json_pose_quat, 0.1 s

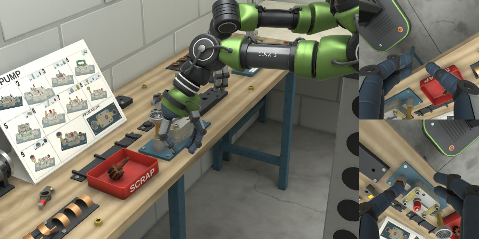R 357 -87 969, 1 0 -100, -76 65 0, 45, tips 0 -32 145, 12 30 146, -12 31 146. L 248 288 972, 0 0 -100, 64 76 -1, 20, tips 0 19 146, 12 -18 147, -12 -18 147. Base. Camera -285 1150 1578, 47 -75 -47, -86 -52 -3
{"right": {"position": [0.357, -0.087, 0.969], "rotation": [0.006, -0.421, 0.907, 0.000], "gripper": 0.045, "thumb": [0.000, -0.032, 0.145], "index": [0.012, 0.030, 0.146], "middle": [-0.012, 0.031, 0.146]}, "left": {"position": [0.248, 0.288, 0.972], "rotation": [0.001, -0.343, -0.939, 0.003], "gripper": 0.020, "thumb": [0.000, 0.019, 0.146], "index": [0.012, -0.018, 0.147], "middle": [-0.012, -0.018, 0.147]}, "base": [0.000, 0.000, 0.000]}

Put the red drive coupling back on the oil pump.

{"right": {"position": [0.318, -0.119, 0.989], "rotation": [0.001, -0.385, 0.923, -0.001]}, "left": {"position": [0.248, 0.289, 0.972], "index": [0.012, -0.019, 0.147]}}
